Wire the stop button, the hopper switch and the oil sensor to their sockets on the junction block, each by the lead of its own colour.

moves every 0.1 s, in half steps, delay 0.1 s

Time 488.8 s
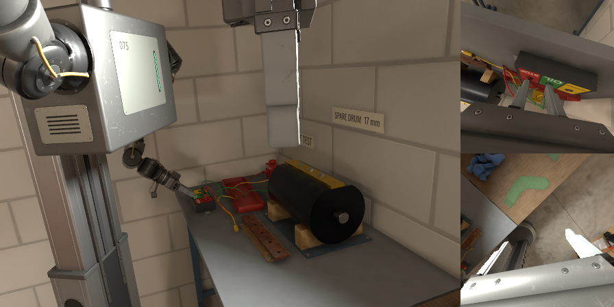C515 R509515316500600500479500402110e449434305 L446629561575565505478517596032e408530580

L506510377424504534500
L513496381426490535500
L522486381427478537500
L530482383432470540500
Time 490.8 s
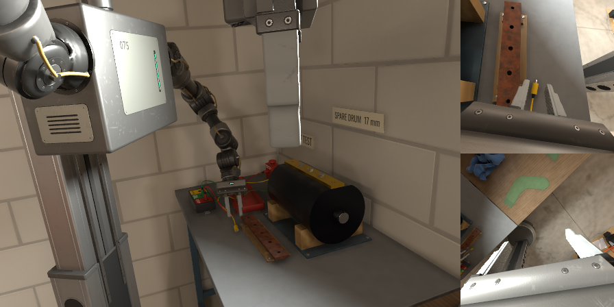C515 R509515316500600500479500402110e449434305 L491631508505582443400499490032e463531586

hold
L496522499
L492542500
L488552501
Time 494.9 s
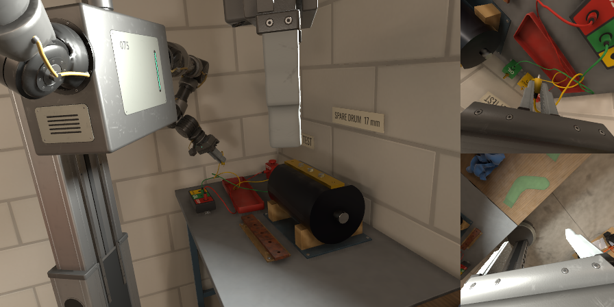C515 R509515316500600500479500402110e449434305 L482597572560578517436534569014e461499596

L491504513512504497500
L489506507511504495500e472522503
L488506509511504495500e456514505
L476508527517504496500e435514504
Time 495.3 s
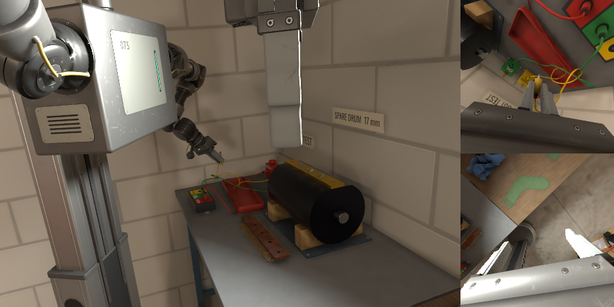C515 R509515316500600500479500402110e449434305 L480598574562575521439530573014e457503596

L448522548533508494500e388534497
L419542562548510492500e337560481
L401560558548508492500e325578461
L398572544540506494500e338576446
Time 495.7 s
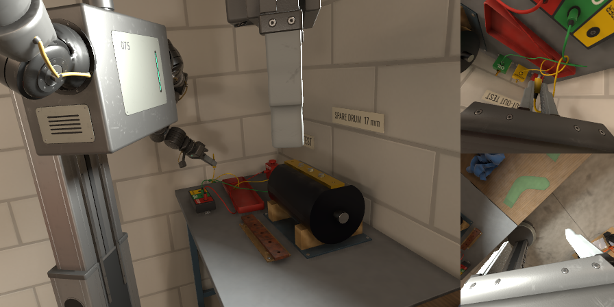C515 R510515316500600500479500402110e449434305 L469604583567566535444514582014e437509595

L410578529528504497500e376572440
L428578518518502499500
L457568509
L478550501502500501500
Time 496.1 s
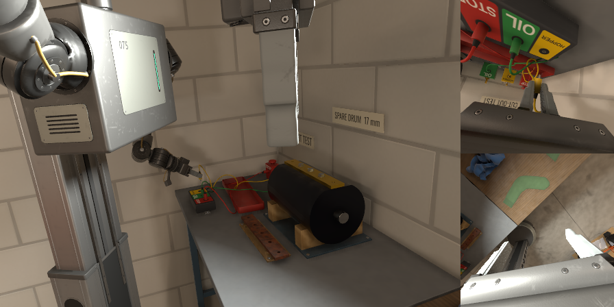C515 R509515316500600500479500402110e449434305 L452619589570557544447500585014e411524584

L492526502
hold
L500500500
L500500498
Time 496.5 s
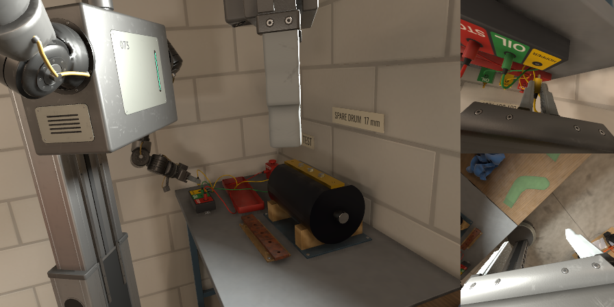C515 R509515316500600500479500402110e449434305 L451624589569557544446499584014e408529580

hold
hold
L504512493501500498500
L509524487503500495500
L507528488503500495500e476532471
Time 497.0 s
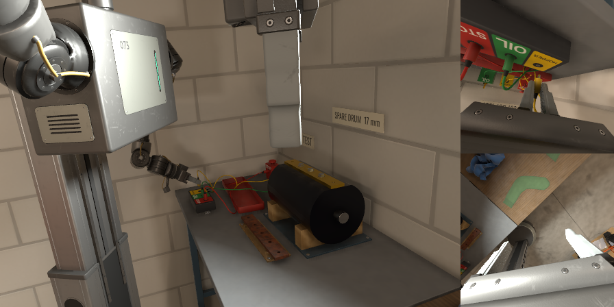C515 R509515316500600500479500402110e449434305 L451625588570556544447500585014e408529580

L503522495e478520477
L500520498
L500520500
L500520500
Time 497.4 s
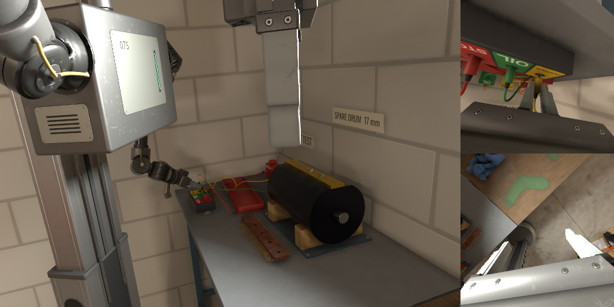C515 R509515316500600500479500402110e449434305 L452630587571554545446499584014e404534575

L500524498
L500520498
hold
hold
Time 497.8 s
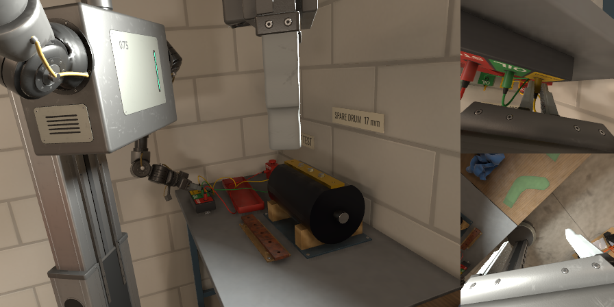C515 R509515315500600500479500402110e449434305 L452631588571553546446499584013e403537573

L500512498
hold
L500508498
L500500498
L500496498
hold
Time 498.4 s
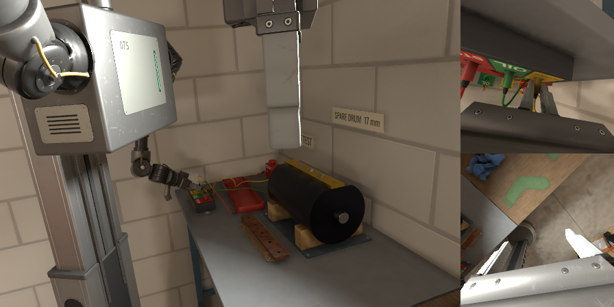C515 R509515316500600500479500402110e449434305 L452631588571554546446499584013e403537573

hold
hold
L500498498500500500519
L500500498
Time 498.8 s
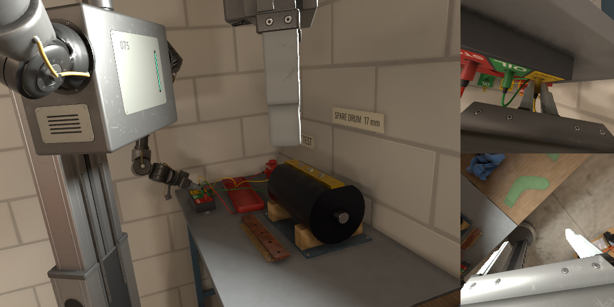C515 R509515316500600500479500402110e449434305 L452631588570555545446499584013e404536574

hold
hold
hold
hold
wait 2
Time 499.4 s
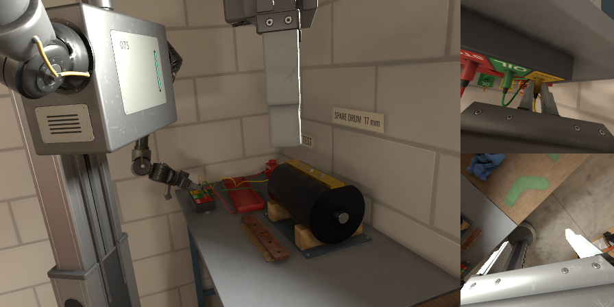C515 R509515316500600500479500402110e449434305 L452632587570555545446499584022e404536574

L500500500
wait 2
Le486500493
Le467496484
Le448492472
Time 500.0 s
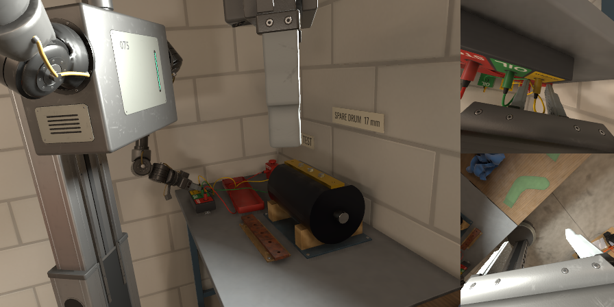C515 R509515316500600500479500402110e449434305 L452632587570555545447499585032e403536574

Le442492465
Le440494459
L500500500e444498456
Le444500450
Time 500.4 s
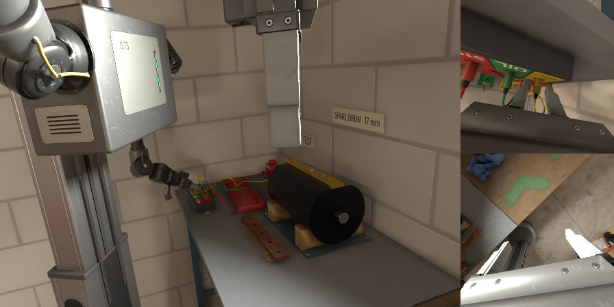C515 R509515316500600500479500402110e449434305 L452632587570555545446499584032e393534568

Le449504447
Le453506444
Le456510441
Le460514438
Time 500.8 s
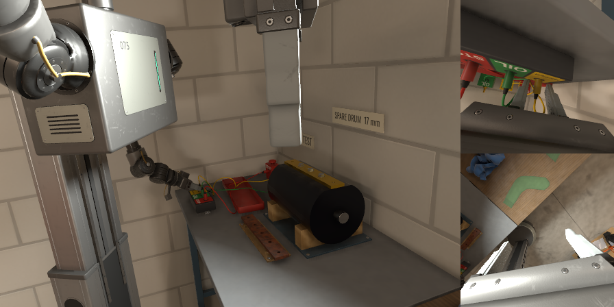C515 R509515316500600500479500402110e449434305 L452632587570555545446499584032e382535557

Le465516433
Le471520433
Le477524432
Le481526433
